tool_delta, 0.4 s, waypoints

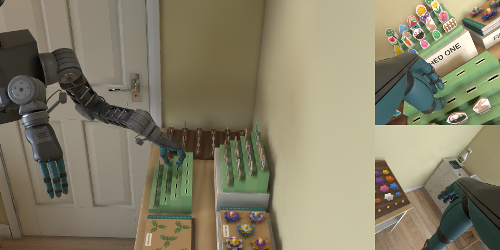R -317 688 860, 0 100 0, 48 0 -88, 96, tips 15 -12 123, 21 106 124, 4 106 125, -13 107 122. L -41 1023 1365, 12 99 0, -99 12 -1, 16, tips 15 -31 124, 24 -62 125, 6 -62 125, -10 -40 66. Base. Camera 1151, 1 53 85, 100 -1 0

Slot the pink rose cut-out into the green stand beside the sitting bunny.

R500500500 L367428517500499502501t500500500i500500500m500500500r500500500 B500500500
